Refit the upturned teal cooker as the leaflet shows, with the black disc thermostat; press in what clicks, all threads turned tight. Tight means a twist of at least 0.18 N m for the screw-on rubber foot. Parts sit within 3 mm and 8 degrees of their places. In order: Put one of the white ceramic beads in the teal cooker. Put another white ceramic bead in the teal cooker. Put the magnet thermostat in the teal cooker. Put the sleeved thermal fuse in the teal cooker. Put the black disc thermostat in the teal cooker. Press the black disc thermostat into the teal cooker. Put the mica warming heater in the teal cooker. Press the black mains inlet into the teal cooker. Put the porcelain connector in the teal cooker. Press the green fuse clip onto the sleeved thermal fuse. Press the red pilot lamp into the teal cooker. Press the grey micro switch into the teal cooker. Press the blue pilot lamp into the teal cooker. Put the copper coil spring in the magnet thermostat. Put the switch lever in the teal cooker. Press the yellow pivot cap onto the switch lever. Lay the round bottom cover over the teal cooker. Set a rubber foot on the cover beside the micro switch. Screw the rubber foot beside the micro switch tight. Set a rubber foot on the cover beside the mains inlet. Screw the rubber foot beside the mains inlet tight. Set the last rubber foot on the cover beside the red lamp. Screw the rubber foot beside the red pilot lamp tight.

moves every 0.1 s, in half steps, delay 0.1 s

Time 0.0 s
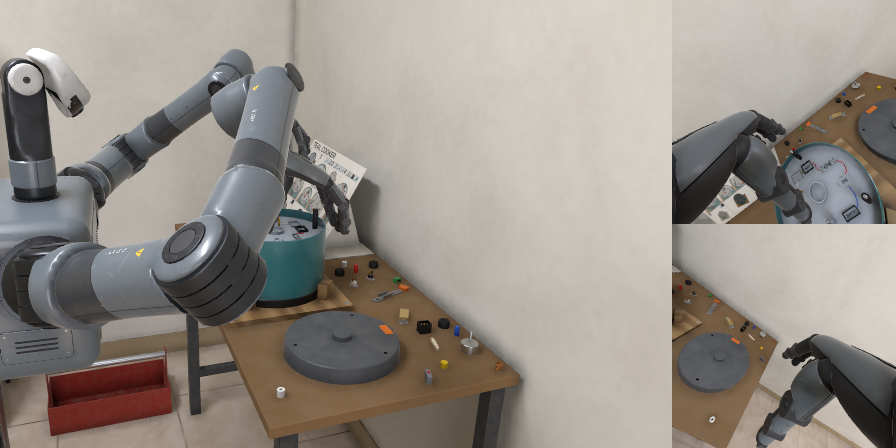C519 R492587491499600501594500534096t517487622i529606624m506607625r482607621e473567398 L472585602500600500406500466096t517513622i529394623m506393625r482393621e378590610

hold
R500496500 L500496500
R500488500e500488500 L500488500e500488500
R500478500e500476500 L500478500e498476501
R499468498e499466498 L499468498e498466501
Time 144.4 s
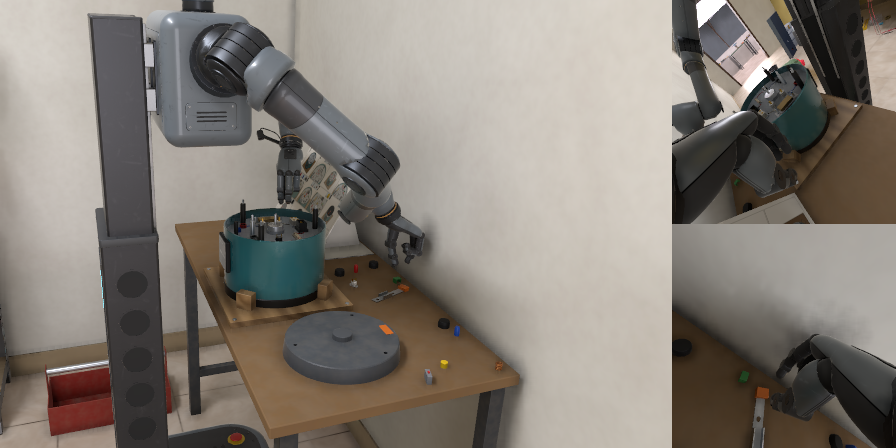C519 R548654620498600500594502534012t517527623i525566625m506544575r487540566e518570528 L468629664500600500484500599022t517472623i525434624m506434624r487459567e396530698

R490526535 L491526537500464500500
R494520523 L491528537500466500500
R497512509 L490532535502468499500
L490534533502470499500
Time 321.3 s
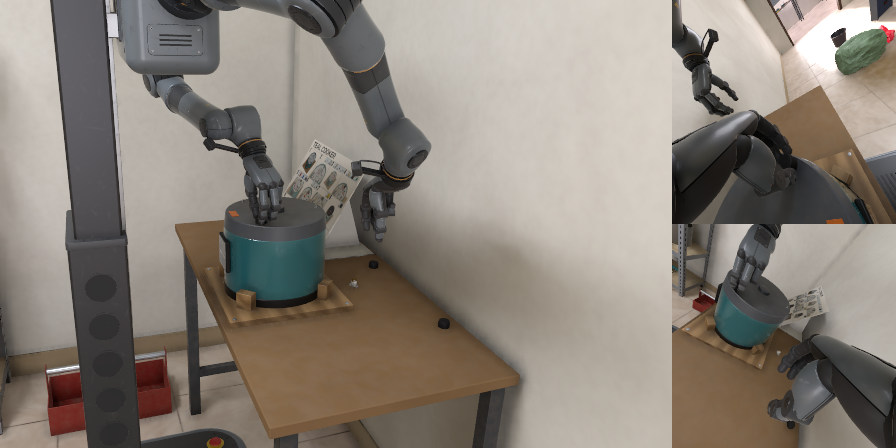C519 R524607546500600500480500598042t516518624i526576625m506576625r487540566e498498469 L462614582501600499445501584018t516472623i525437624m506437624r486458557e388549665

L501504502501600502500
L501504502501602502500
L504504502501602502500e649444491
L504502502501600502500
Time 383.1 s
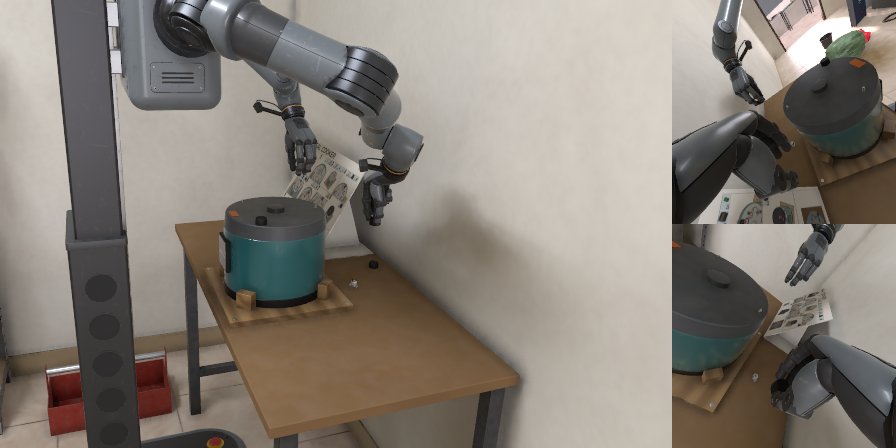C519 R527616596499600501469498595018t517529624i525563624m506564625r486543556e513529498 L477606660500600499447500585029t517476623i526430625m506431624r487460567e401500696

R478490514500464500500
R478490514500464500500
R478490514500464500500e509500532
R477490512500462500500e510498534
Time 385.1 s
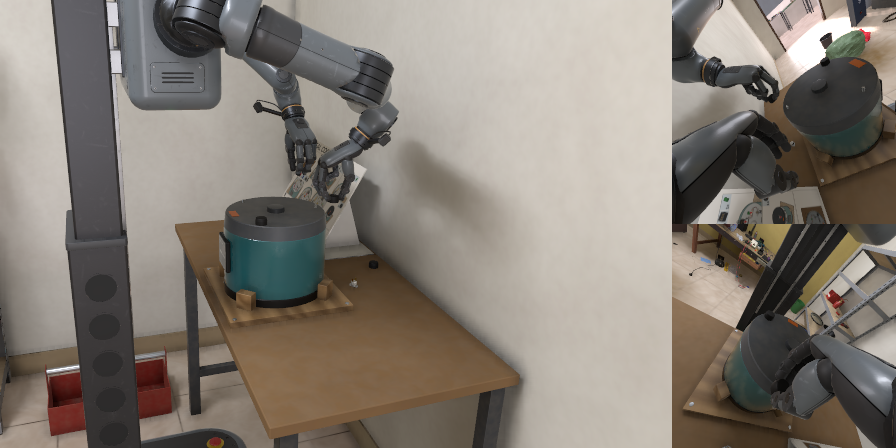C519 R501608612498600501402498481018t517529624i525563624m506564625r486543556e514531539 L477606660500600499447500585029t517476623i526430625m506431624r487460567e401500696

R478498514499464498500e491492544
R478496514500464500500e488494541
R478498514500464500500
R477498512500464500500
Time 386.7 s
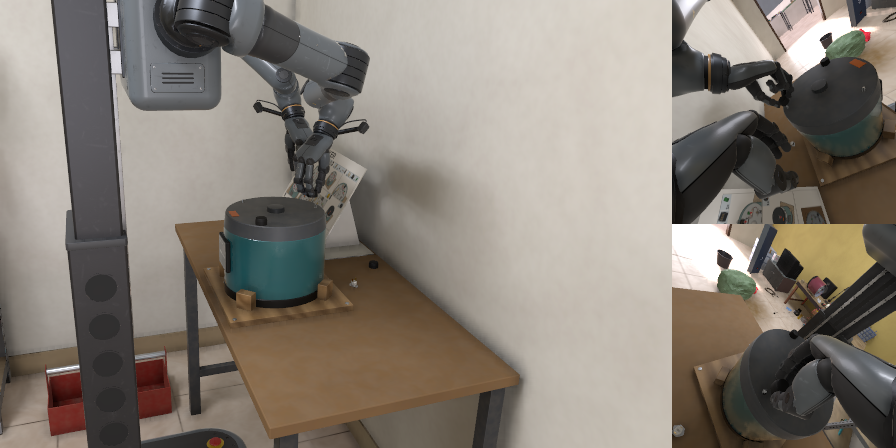C519 R490609619498600500438499422018t517529624i525563624m506564625r486543556e505530560 L477606660500600499447501585029t517476623i526430625m506431624r487460567e401501696

R510512493
R508514495
R507514496
R502510499
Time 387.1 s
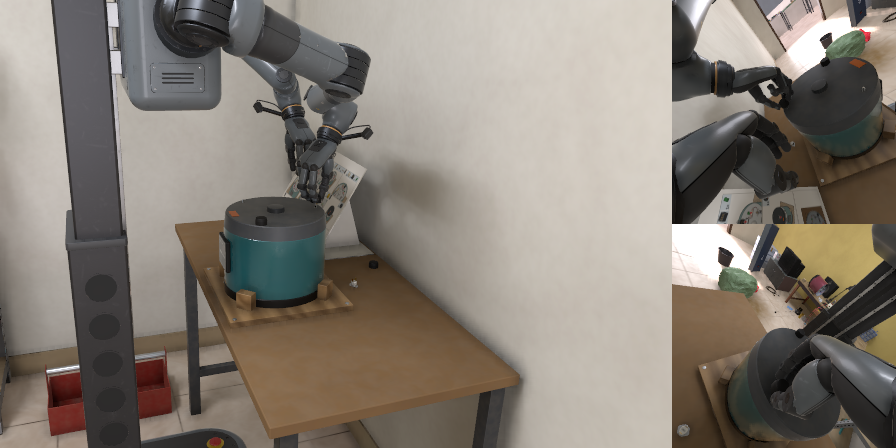C519 R492612618498600501438500422018t517529624i525563624m506564625r486543556e506531559 L477606660500600499447500585029t517476623i526430625m506431624r487460567e401501696

R500508500
R501506497
R501504494
R502504499
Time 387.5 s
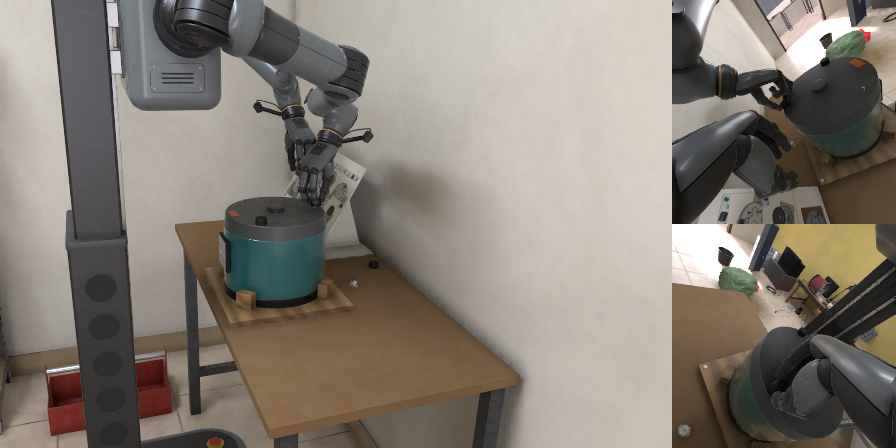C519 R492614618498600501438500422018t517529624i525562624m506564625r486543556e505531559 L477606660500600499447501585029t517476623i526430625m506431624r487460567e401501696

R504502502
R502502503
R500500504
R497500502
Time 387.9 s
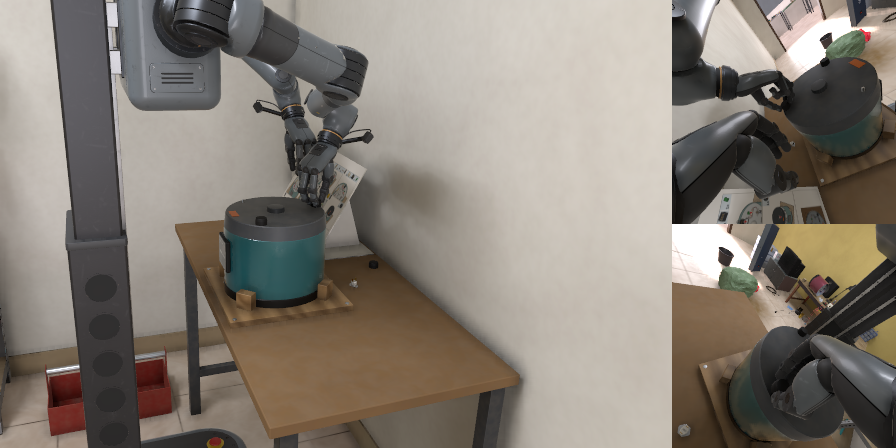C519 R492614618498600501438499421018t516529623i525563624m506565625r486543556e505532560 L477606660500600499447501585029t517476623i526430625m506431624r487460567e401501696

hold
R496498498
R498498497t502514496i500493498m500492497
R500500496t502512497i500494499m500494498
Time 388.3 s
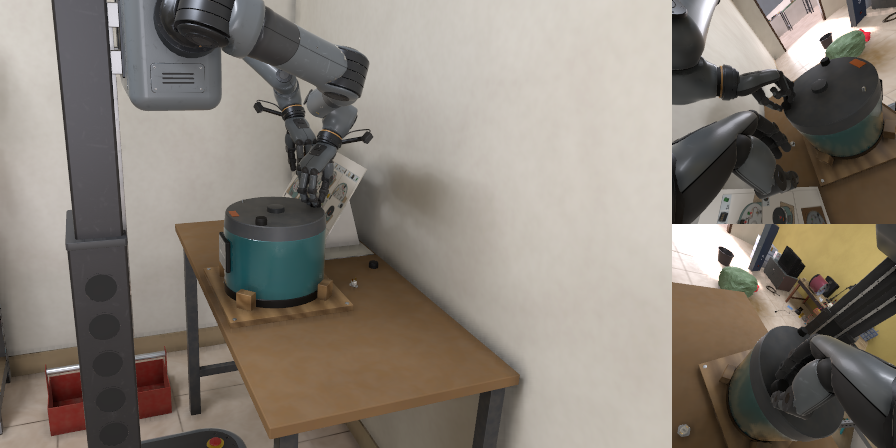C519 R492614618498600501438500422018t517529624i525562624m506564625r486543556e505532559 L478606660500600499447501585029t517476623i526430625m506431624r487460567e401501696

R502500496t502514496m500493498
R502502499t502515495i500494498
R500506500t503517495i500493498m500492497
hold
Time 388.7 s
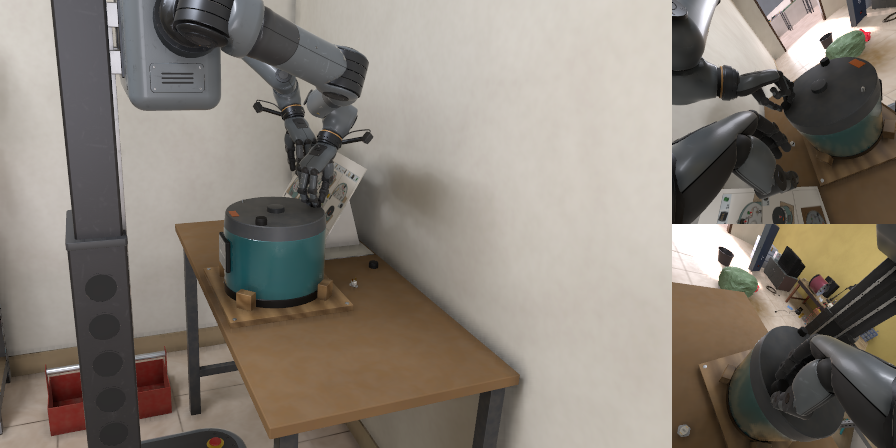C519 R492614618498600501438500422018t517529623i525562624m506564625r486543556e505532559 L477606660500600499447501585029t517476623i526430625m506431624r487460567e401500696

hold
Rm500492497
hold
R502504499500506500500t502519494i499492497m500491496
R502504499500544500500t502520494i499491497m500490496
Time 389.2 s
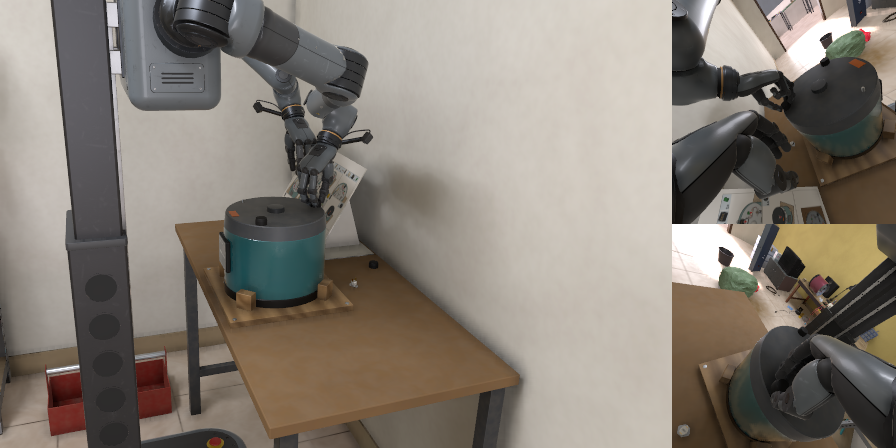C519 R492614618498600501438499422018t517529623i525562625m506564625r486543556e505532559 L477606660500600499447501585029t517476623i526430625m506431624r487460567e401501696

R501504497500584500500e526510448
R499504498500602500500
R499504498501604502500e533512414
R501504497501606502500
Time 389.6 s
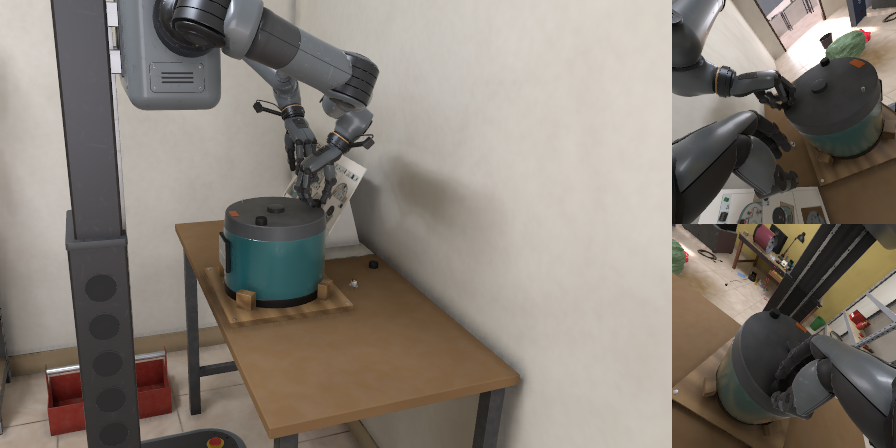C519 R492614618499600501404499472018t516529623i525562624m506564625r486543556e509534550 L477606660500600499447501585029t517476623i526430625m506431624r487460567e401500696

R499504498501606502500
R500504500500606500500e517502401
R502504499500606500500
R502504499500598500500t504520494
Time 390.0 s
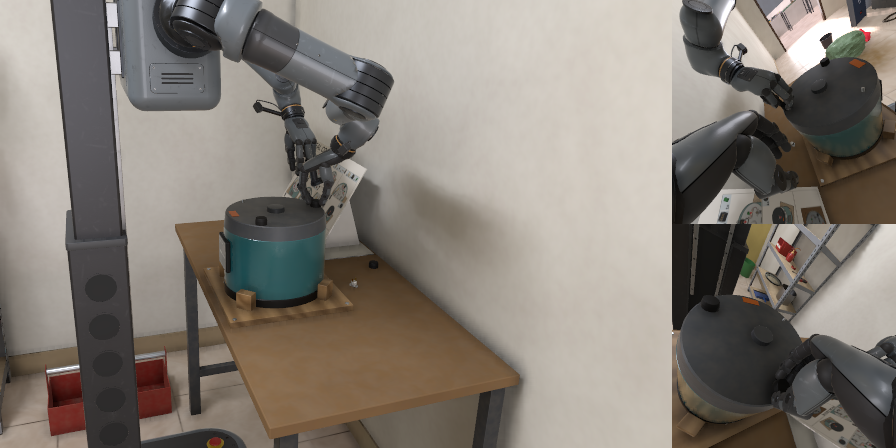C519 R492614618499600500418499557017t516529623i525562624m506564625r486543556e515535524 L477606660500600499447501585029t517476623i526430625m506431624r487460567e401501696

R502504499501590502500
R502504499501586502500
R500504500503586501500e457566437
R497504499502590499500
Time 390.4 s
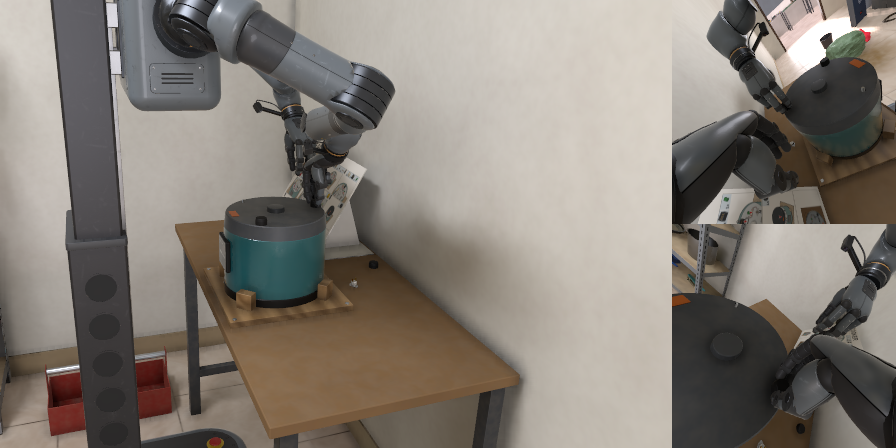C519 R492614618498600500470499595017t517530623i525563624m506564625r486543556e511541510 L477606660500600499447501585029t517476623i526430625m506431624r487460567e401500696

R498502501500594500500
R498502501500602500500
R501502502500606500500
R501502502500606500500
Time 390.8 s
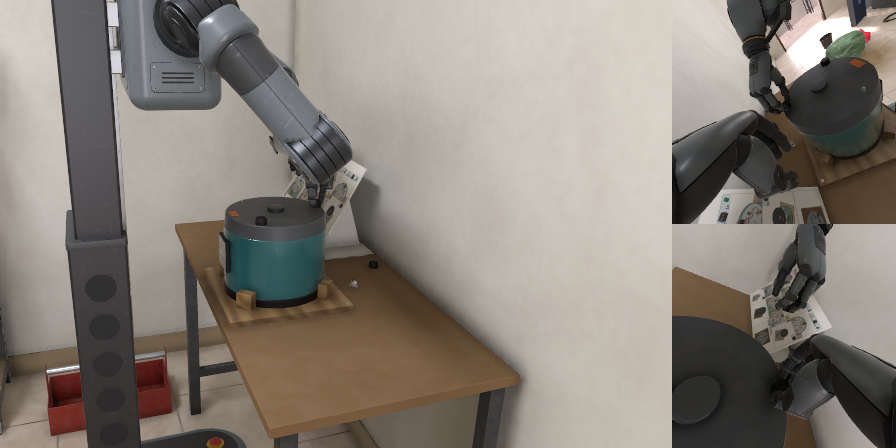C519 R492614618498600500534500594017t517530623i525563625m506565625r486543556e497558506 L477606660500600499447501585029t517476623i526430625m506431624r487460567e401500696

R501502502501606497500e409570552
R503502501499606498500
R503502501499606498500
R503502501499596498500e431526581
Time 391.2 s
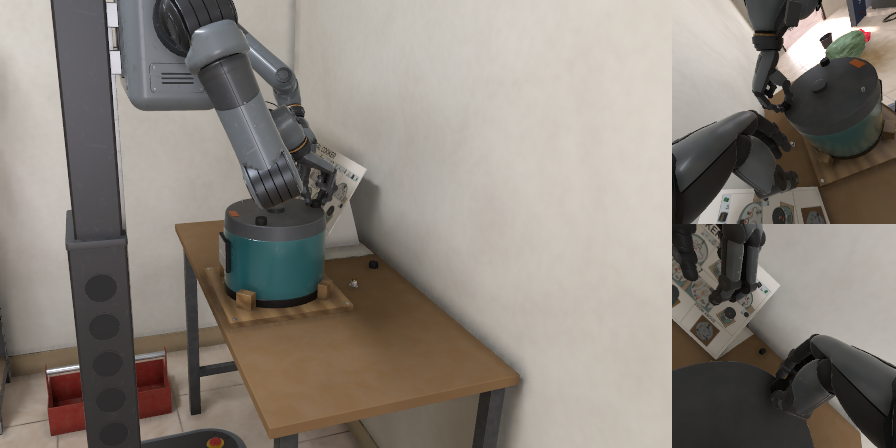C519 R493614618498600501591502541017t517530623i525563624m506564625r486543556e477574516 L477606660500600499447501585029t517476623i526430625m506431624r487460567e401501696

R502500499499558498500
hold
R501502497500504500500
hold
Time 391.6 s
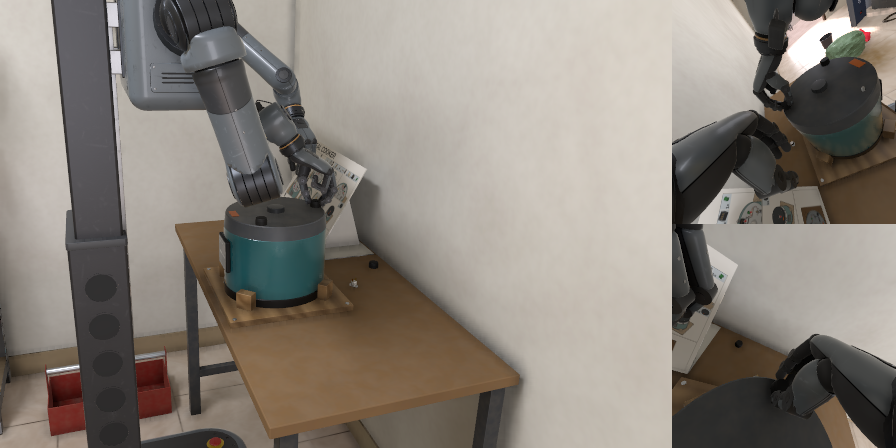C519 R493614618499600501600501507017t517530623i525563624m506564625r486543556e467577527 L477606660500600499447501585029t517476623i526430625m506431624r487460567e401501696

hold
Rt501514496i500493498m500492497
Rt500504499i500498499m500498499
Rt500499500i500501500m500501500
